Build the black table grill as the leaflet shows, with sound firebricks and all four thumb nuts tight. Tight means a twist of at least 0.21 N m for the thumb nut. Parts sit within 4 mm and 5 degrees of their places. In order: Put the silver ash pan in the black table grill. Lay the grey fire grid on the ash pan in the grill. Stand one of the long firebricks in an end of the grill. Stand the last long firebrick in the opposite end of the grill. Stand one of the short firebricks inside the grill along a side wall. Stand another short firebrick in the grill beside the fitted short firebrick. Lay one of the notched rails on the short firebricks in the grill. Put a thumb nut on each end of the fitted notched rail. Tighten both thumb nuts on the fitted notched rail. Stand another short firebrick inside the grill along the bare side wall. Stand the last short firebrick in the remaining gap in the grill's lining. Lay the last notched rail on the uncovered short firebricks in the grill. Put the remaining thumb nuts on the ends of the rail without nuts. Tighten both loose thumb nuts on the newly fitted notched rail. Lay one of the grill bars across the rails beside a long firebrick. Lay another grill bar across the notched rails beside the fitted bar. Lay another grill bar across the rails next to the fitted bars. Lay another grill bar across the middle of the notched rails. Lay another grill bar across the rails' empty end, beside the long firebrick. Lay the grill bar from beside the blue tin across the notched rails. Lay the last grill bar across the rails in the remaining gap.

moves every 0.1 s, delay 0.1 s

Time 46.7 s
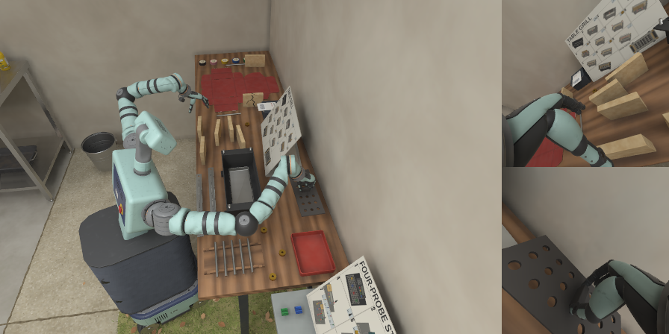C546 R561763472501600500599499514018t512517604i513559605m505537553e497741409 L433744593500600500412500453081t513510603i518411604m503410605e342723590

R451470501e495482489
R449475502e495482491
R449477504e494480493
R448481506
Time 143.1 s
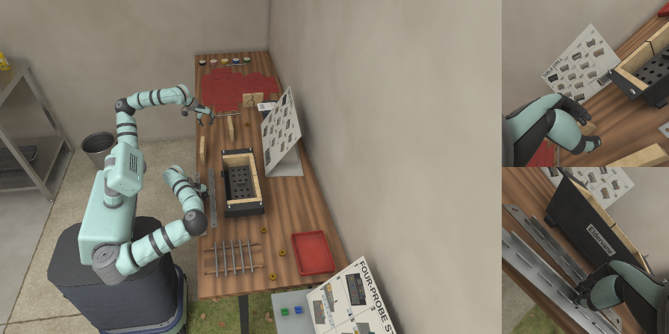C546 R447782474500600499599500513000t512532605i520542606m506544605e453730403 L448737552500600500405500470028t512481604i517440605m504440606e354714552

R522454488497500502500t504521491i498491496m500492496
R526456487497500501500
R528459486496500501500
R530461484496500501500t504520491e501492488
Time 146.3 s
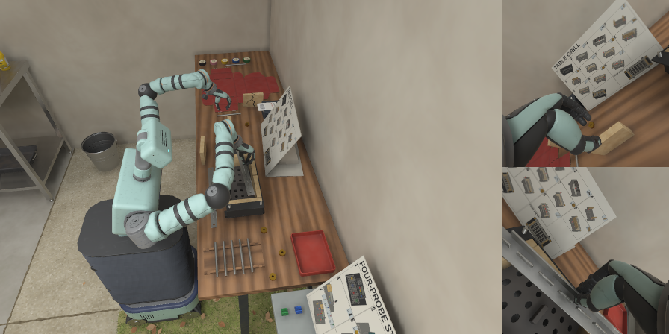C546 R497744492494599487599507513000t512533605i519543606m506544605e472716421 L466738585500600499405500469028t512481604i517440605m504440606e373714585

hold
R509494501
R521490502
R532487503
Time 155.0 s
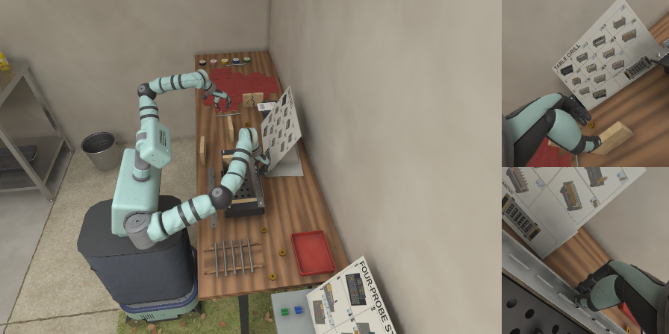C546 R511759492474596489596526496000t512533605i521542606m505545605e473728430 L466737585500600500405500469028t512481604i517440605m504440606e373714585

hold
R500502498t502512496i499497499m500496498
Rt500501500i500501500m500500501
Rt500499500m500501500
Rt500499500i500502501m500502500
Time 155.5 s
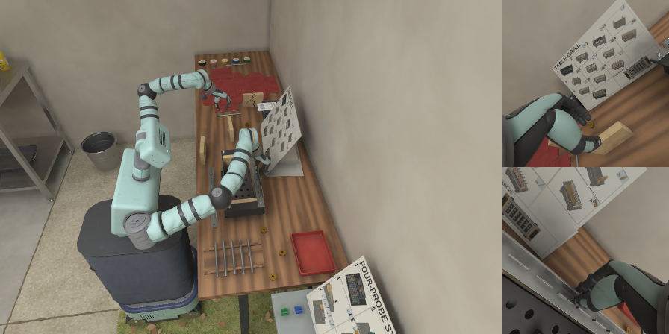C546 R512760492474596489596526495000t512531605i521542605m505545605e473728430 L466737585500600500405500469028t512481604i517440605m504440606e373714585

Rt501500499i501504501m500503500
Rt501500499i501505501m500504500
Rt501496499i501513501m500507500
R499498499t501495499i500511500m500505500
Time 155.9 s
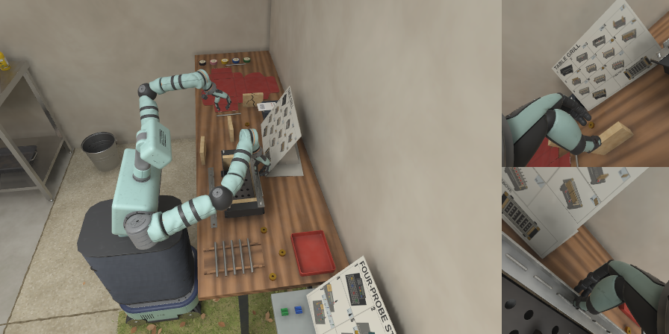C546 R512760492473596489596526495005t512529605i521545606m505548605e474729430 L466737585500600500405500469028t512481604i517440605m504440606e373714585

Rt502495499i499506499
hold
Rt502497500i499499499
R499498499
hold
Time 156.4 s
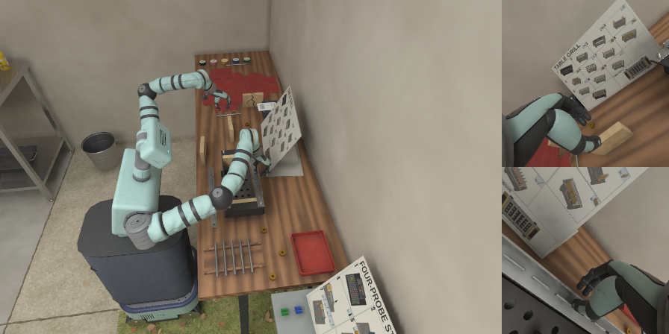C546 R512760492473596489596526495015t512525603i520553605m505552605e473729430 L466737585500600500405500469028t512481604i517440605m504440606e373714585

R499498499t502498501
R499497499
R499496499t502499501
R499490499
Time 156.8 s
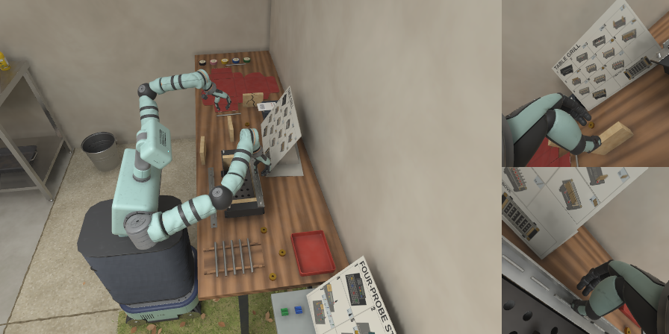C546 R512760492473596489596526495016t513524604i520552605m505552605e473729430 L466737585500600500405500469028t512481604i517440605m504440606e373714585

R498480499
R498480499t500502500
R499489498t499503500
hold
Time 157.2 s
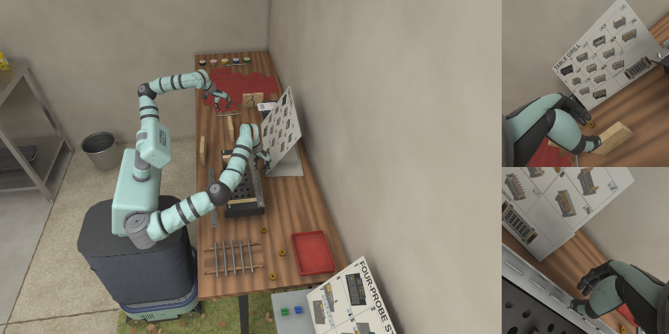C546 R512754493473596489596526495016t514524604i520552605m505552605e472725432 L466737585500600500405500469028t512481604i517440605m504440606e373714585

hold
hold
hold
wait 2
R499498499
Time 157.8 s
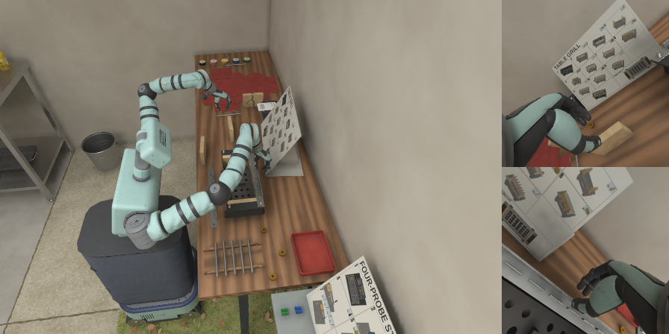C546 R512754492473596489596526495014t513526604i520552605m505552605e472725432 L466737585500600500405500469028t512481604i517440605m504440606e373714585

hold
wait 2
Lt500501500i500498500
Lt500507501i501491501m500496500
Lt500517501i501483501m500486501
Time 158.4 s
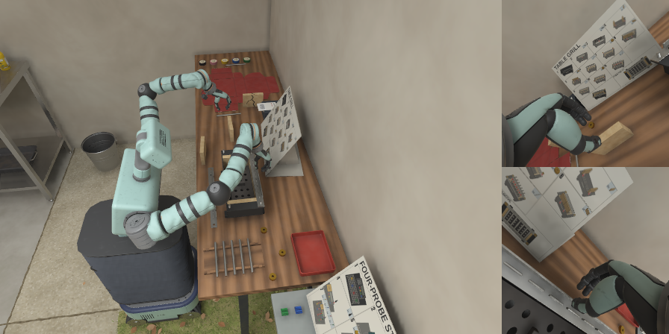C546 R513753493473596489596526495014t513526604i520552605m505552605e471725432 L466737585500600500405500469028t512481604i517440605m504440606e373714585

Lt500525500i502476500m501476501
Lt501524498i502479498m501475499
hold
Li501495498
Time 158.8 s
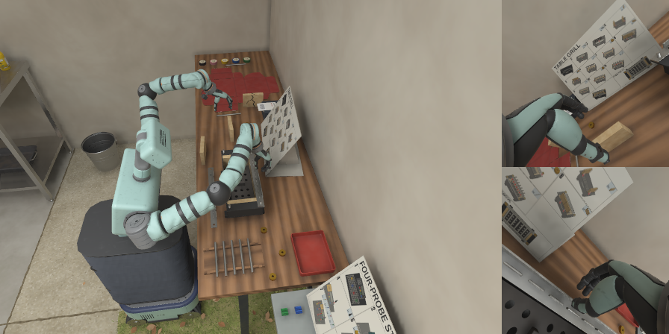C546 R513753493473596489596526495014t513526604i520552605m505552605e471725432 L466737585500600500405500469074t512504605i519416606m504419607e373714585

hold
hold
R501493487500498499500t500494500i500506500m501506500 L505505506t500495501i500505500m501506500
R504488475501496498500t500488500i500512500m501512500e509503476 L512512513500501500500t500489501i500509500m501512500
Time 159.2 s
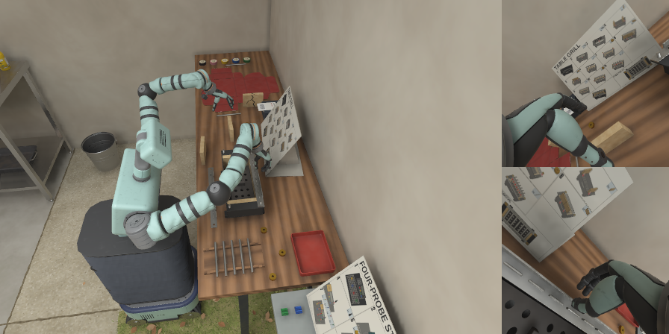C546 R513753493473596489596526495014t513526604i520552605m505552605e471725432 L466737585500600500405500469081t513511603i520414605m505411605e373714585

R508492461502493498500t500487500i500512500m500513500 L518520518t500487501i500509499m500512500
R511499451501490497500 L521527522501501500500t500487500m500512500
R512505447502488497500m500504500 L522531524501502500500t499488500i500506499m500512500
R512508447502487497500 L522531524500502499500t499489500i500506500m500511500
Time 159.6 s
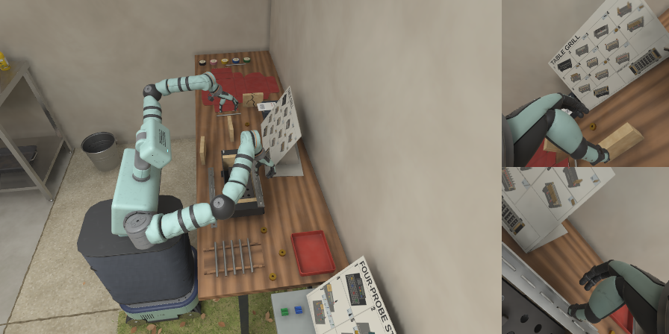C546 R516751477479597488597522506038t513514605i520564605m505565605e477727414 L474746593500600499404499471061t513498605i520425605m505424605e379718588

R511510448502487496500e504531451 L522532524501502499500t500488499i500508500m500505499
R511512449503487496500 L521532525501502499500t500499500i500502500m500501500
R511515448503486497500 L521532525501502500500t500499500i500504500m500501500
R511515449503486497500 L522532524501502500500t501487498i500507499m500508499
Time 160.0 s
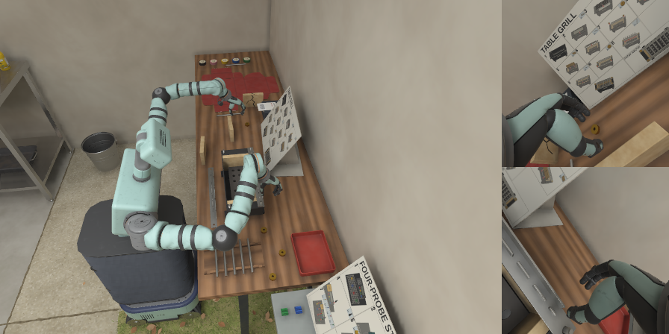C546 R522756455488599490595515526040t513513605i520565605m506566605e479740390 L484761604500600499403499474041t513486604i520432605m505433605e388725592

R511516449503487497500 L522533523t500499500i500502500m500502500
R511518450503487498500e485532466 L520532522501501499500t501492499i500504500m500504500
R511519450503487498500e484532471 L515527517501502499500t500507501i500498501m500497501
R511521451504487497500 L509522511i500499500
